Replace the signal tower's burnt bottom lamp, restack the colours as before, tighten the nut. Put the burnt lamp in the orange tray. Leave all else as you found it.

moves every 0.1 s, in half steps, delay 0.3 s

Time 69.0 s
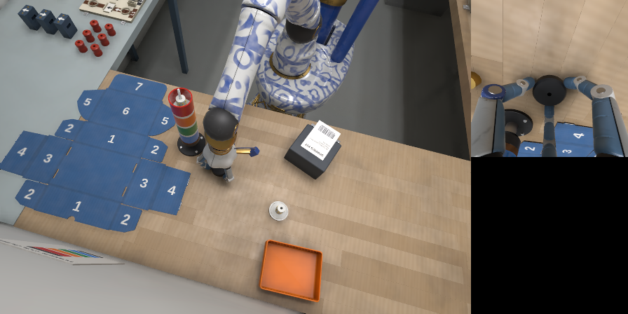C566 R497675318500600499450500413056t500463646i530518646m469518647e526571383

Rt500502500i507504501m493505501
hold
hold
R499480499
R499454499
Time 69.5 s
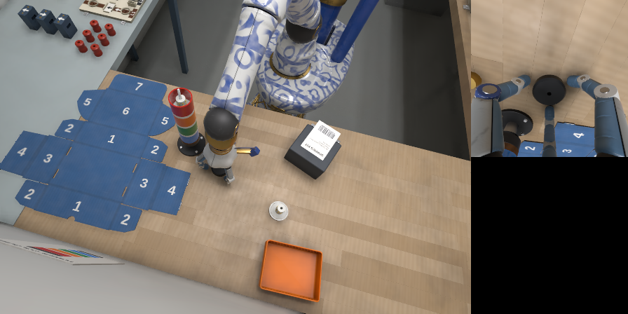C566 R497675318500600499450499413069t500457646i535520646m463522647e526571383

R499428501i506504500m495502499
R501414501t500499501
R501408501t500499500i505503499m496502499e511480524
R500408500t500499500i504502499e509482522
R497408506500502500500
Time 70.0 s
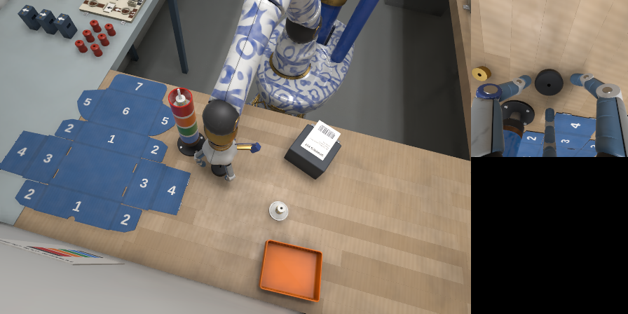C566 R496667318500600499450499413076t500458646i541524647m458525648e528568385

R497406509497504503500
R495406514493506504500m499500500
R494406519492506506500
R491406527490506507500
R490404534490506507500
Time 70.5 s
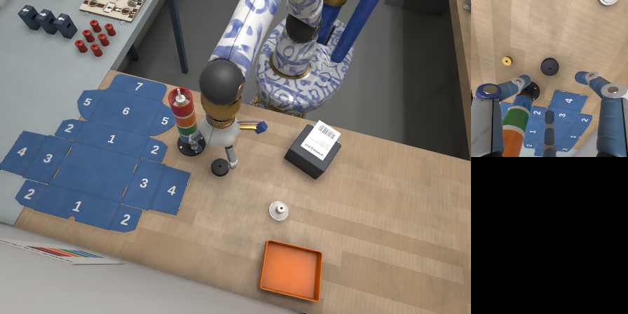C566 R496642319499600498449498414084t500457647i547527646m454527647e532562392

R486404541489508506500
R483408547489508506500
R479410554490506507500
R478410562490506507500
R477412563492508506500
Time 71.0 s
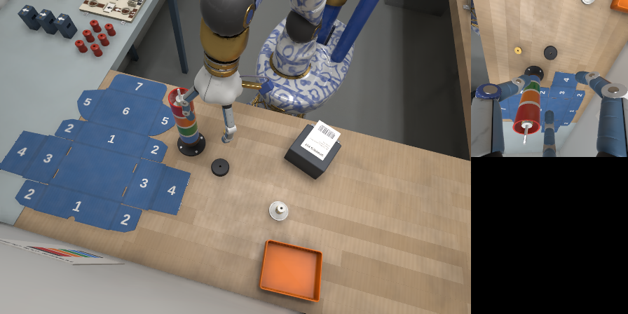C566 R493616326493599489445487418084t500457647i547527646m453527647e540555404

R477416563492508509500
R478432556492508509500
R479456546490508507500
R480498528490506507500
R482538510492506509500
